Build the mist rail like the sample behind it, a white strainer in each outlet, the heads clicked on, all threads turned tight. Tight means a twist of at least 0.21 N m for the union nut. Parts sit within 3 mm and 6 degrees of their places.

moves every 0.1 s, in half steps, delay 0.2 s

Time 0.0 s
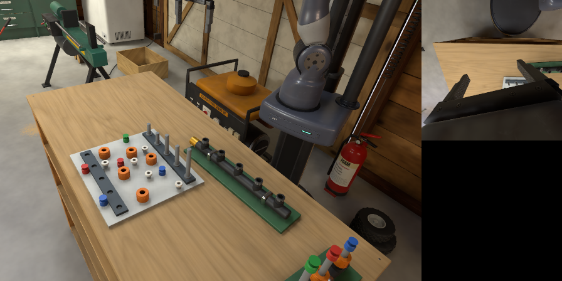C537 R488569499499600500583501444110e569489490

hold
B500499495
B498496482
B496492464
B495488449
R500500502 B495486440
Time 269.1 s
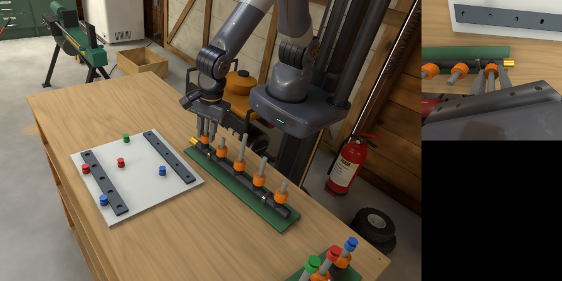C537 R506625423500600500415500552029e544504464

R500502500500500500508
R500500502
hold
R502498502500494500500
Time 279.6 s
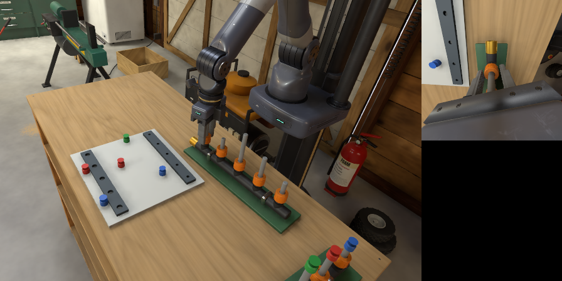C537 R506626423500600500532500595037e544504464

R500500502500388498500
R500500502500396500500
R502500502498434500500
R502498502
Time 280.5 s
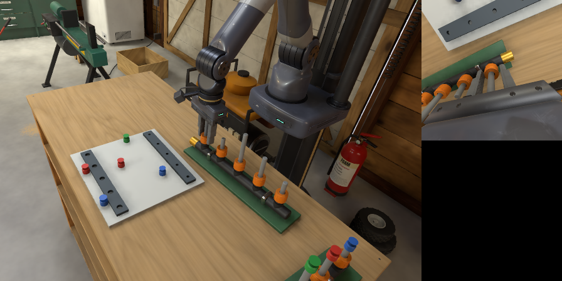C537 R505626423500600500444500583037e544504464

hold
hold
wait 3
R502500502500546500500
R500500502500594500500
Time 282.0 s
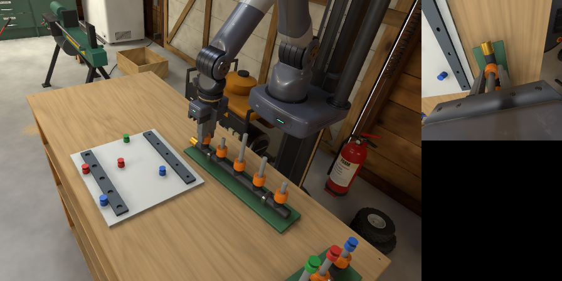C537 R505626423500600499584501554029e544504464

R502502502502612500500
R502502502502612500500
R502502502500610500500
R502502500500612500500
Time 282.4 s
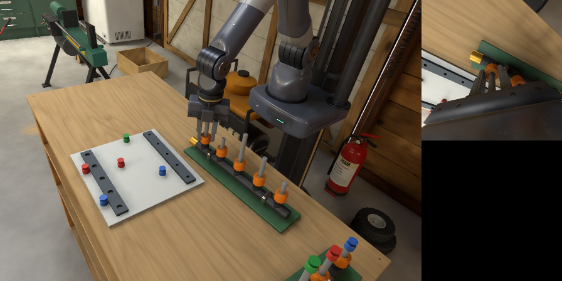C537 R505626423500600500596500474029e544504464

R502502500500610500500
R502502500500610500500
R502502500502612500500
R502502500502614500500
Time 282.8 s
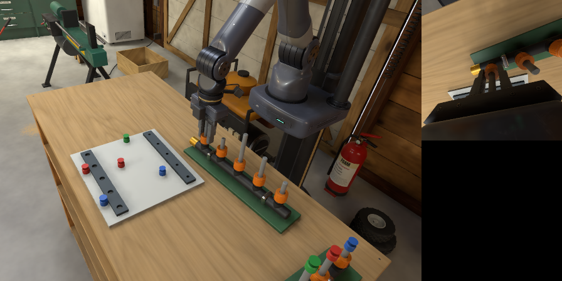C537 R506626423500600500546500411029e544504464

R500502500502612500500
R500502500502612500500
R500502500502610500500
R500502500502612500500
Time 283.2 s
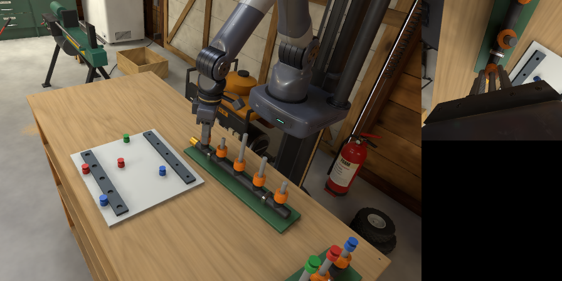C537 R506626423500600500464500407029e544504463

R500502500502612500500
R500502500502610500500
R500502500500610500500
R500502500500612500500
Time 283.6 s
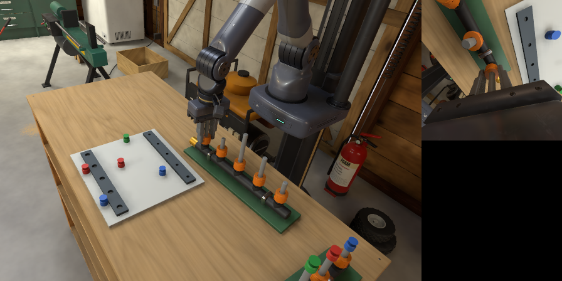C537 R505626423500600500407500464029e544504463

R500502500500612500500
R500502502500604500500
R500502502500564500500
hold
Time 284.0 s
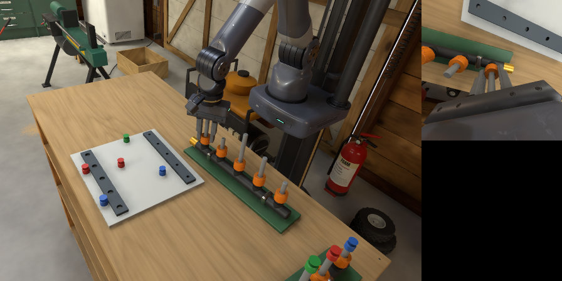C537 R505626423500600499410500544029e544504463

R500502500500504500500
hold
hold
R500500500500498500510
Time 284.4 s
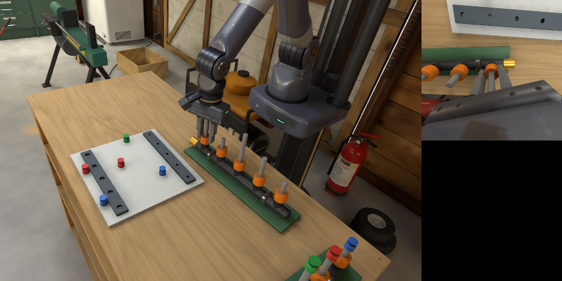C537 R505626423500600499415500553029e544504463

R500500500500498500508
hold
R502500502
R502500502500492500500
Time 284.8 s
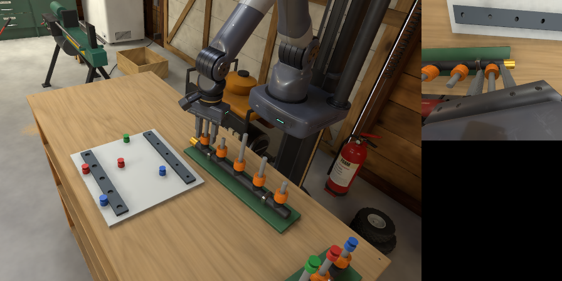C537 R505626423500600500415500553037e544504463

R500500502500458500500
R500498502500420500500
R500498502500402500500
R502498502500398500500
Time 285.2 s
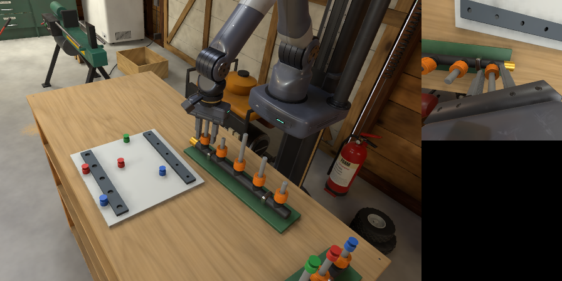C537 R505626423500600500403500525037e544504463

R502498502500400500500
R502498502500400498500
R500500502498400498500
R500500502498400500500
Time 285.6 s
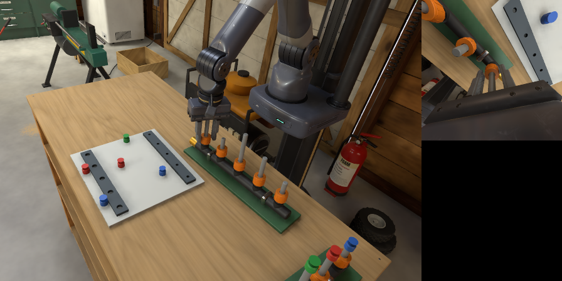C537 R506626423500600500413500451037e544504463

R500498502500398500500
R502498502500398500500
R502500502500398500500
R500500502498398500500
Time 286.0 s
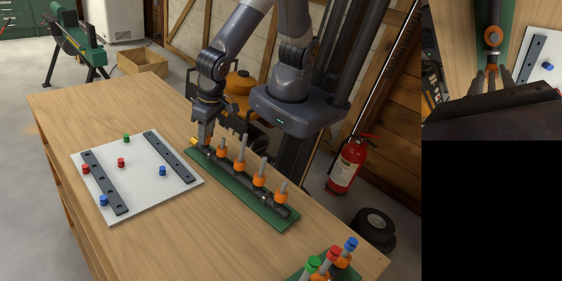C537 R506626423500600500471500404037e544504463

R500498502498398498500
R500498502500406498500
R500498500500442500500
hold
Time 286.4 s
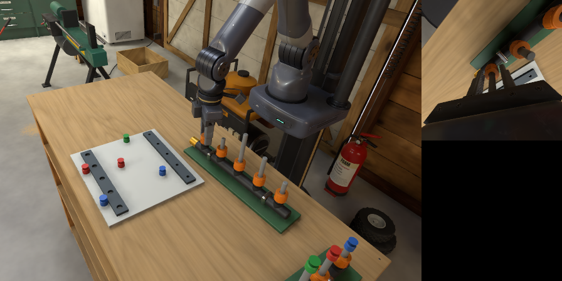C537 R505626423500600500543500410037e544504463

R502500502
R502500502500500500500
R500500502500500500463
R500498502
hold
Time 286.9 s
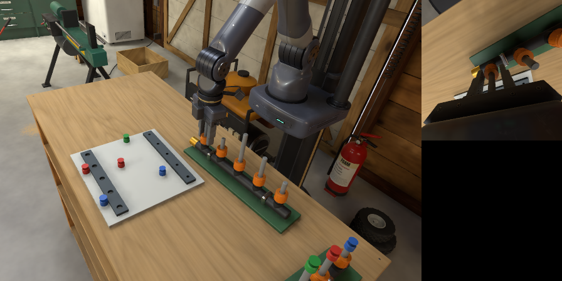C537 R506626423500600500551500414037e544504463

hold
hold
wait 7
R502498502500546500500
R502498502500592500500
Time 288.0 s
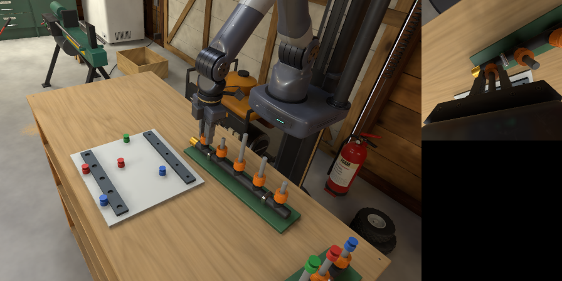C537 R505626423500600500551500414029e544504463

R502498502500608500500
R502498502502610500500
R502500502502612500500
R502500502502608500500
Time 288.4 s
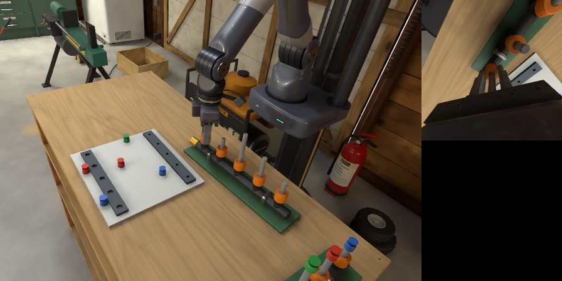C537 R505626423500600500490500401029e543504463

R502500502502598500500
R502500500502586500500
R502500500502574500500
R500500502500562500500
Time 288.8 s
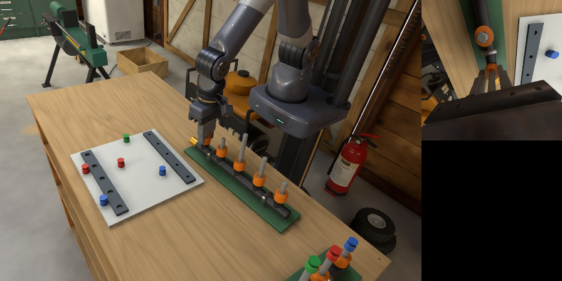C537 R506627423500600499424500435029e544504463

R502500502500560500500
R502500502500558500500
R501500504502536500500
hold
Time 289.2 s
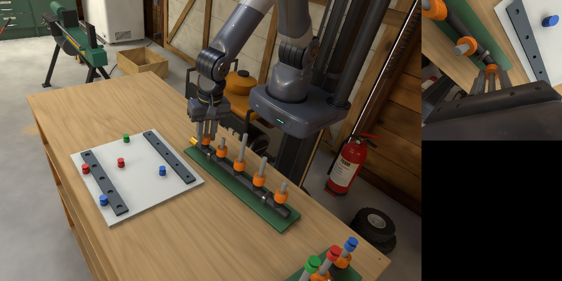C537 R506627423500600499403500475030e544504463

R501500504500506500500
hold
hold
R502500502500502500517
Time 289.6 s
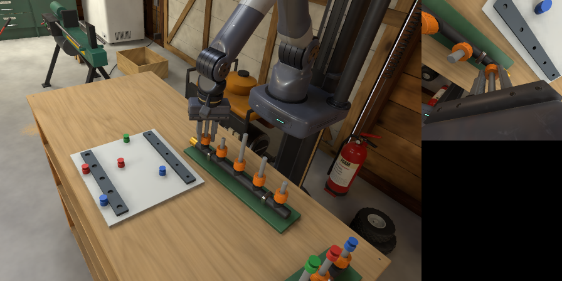C537 R505627423500600500401500485029e544504463

hold
hold
R500498502500500500500
R500494502
